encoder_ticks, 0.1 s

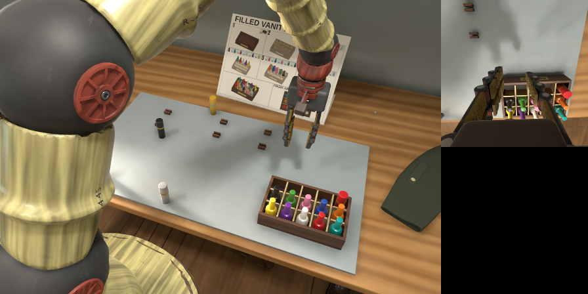R joints 12 26 40 71 0 43 -17, 657 -131 168, 0 -1 -100, 10 -99 1, 43. Torso joints 312. Base. Camera -22 -247 820, 61 32 -72, 45 -89 -1
2182,2341,2501,2854,2044,2539,1851,43,312,0,0,2048

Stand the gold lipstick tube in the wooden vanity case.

2128,2363,2488,2831,2050,2551,1900,43,312,0,0,2048
